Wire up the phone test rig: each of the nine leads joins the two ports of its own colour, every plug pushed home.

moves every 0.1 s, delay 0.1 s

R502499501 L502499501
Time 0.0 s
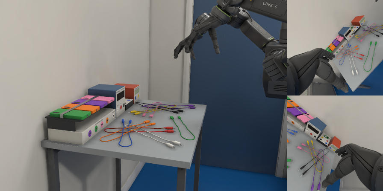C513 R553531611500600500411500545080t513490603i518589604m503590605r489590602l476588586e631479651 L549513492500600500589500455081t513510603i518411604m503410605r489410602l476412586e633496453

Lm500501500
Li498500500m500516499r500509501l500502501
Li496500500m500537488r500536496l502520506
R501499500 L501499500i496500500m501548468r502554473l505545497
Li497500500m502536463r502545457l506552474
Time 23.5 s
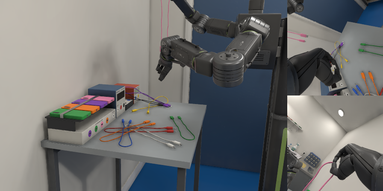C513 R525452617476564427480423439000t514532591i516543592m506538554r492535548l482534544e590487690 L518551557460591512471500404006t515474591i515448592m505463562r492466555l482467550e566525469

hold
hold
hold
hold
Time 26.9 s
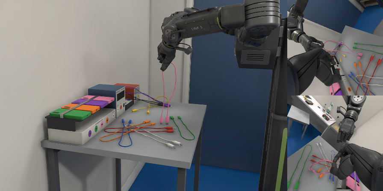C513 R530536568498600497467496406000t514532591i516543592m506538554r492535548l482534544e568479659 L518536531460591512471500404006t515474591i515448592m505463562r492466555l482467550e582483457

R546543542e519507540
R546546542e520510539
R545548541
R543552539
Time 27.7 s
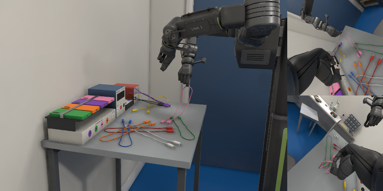C513 R557571594498600496467496406000t515532591i516543592m506538554r492535548l482534544e582496683 L518536531460591512471500404006t515474591i515448592m505463562r492466555l482467550e582483457

R530554527
R526552523
R522550520
R519546517
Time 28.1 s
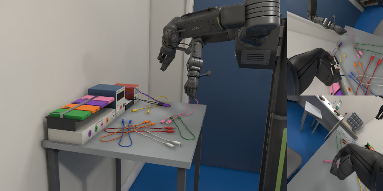C513 R566589602499600496467496406000t515532591i516543592m506538554r492535548l482534544e590510689 L518536531460591512471500404006t515474591i515448592m505463562r492466555l482467550e582483457

R516540514
R512530510
R508520507
R505511504
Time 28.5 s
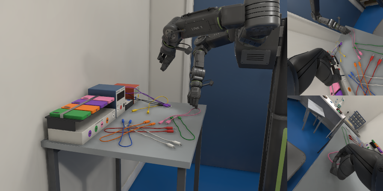C513 R570600606499600496468496405000t515532591i516543592m506538554r492535548l482534544e595518691 L518536531460591512471500404006t515474591i515448592m505463562r492466555l482467550e582483457

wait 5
R500499500
hold
hold
hold
hold
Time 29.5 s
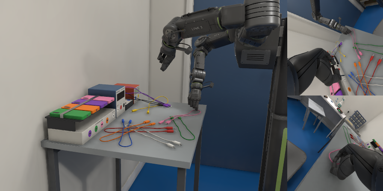C513 R571601606499600497467496406000t515532591i516543592m506538554r492535548l482534544e595519691 L518536531460591512471500404006t515474591i515448592m505463562r492466555l482467550e582483457

R501499501t500498503i499503503m500499502r500500501l500500501
Rt499482509i497521509m500499505l500499503
Rt498473509i496533509m500500505r500500504
Rt498472507i497530506m500500505r500499504
Rt499480502i499519501m500500504r500499503l501499503
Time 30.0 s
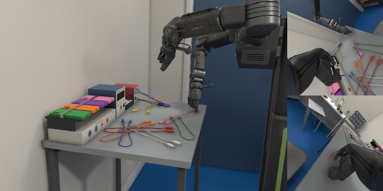C513 R571601606498600497468496405029t513513600i512571602m506537560r492535551l482533547e595518691 L518536531460591512471500404006t515474591i515448592m505463562r492466555l482467550e582483457

Rt499483501r500500502
R501502502t498486500i500502500r500500502
R501501502t498488499l500500501
R502500502t498490499r500500502
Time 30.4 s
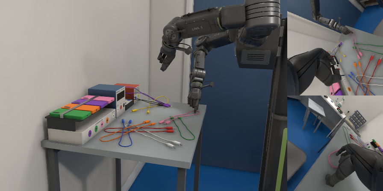C513 R570600606499600497467497405046t511499601i512578602m506537562r492534554l482532549e595518691 L518536531460591512471500404006t515474591i515448592m505463562r492466555l482467550e582483457

R502499501
Rt501498499r500499501
R501497500t501504500
R501497500t502507501
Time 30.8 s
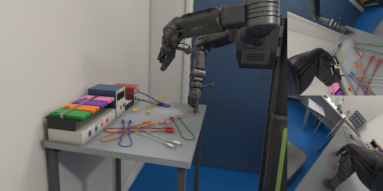C513 R571600607499600497467496406051t511494599i512578602m506537562r492534555l482532550e596518691 L518536531460591512471500404006t515474591i515448592m505463562r492466555l482467550e582483457

R501496500
hold
R501497501
R501497501
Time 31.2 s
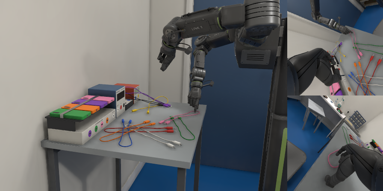C513 R571599607499600497467496406045t513500601i512578602m506537562r492533555l482532550e596517691 L518536531460591512471500404006t515474591i515448592m505463562r492466555l482467550e582483457

R501497500
R501496499
R500494497
R499490495
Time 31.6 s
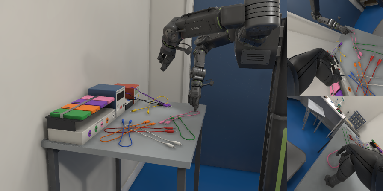C513 R571598606499600497467496406045t513500601i512578602m506537562r492533555l482532550e595517691 L518536531460591512471500404006t515474591i515448592m505463562r492466555l482467550e582483457

R498485493
R499476493
R499468495e493477501
R499460497
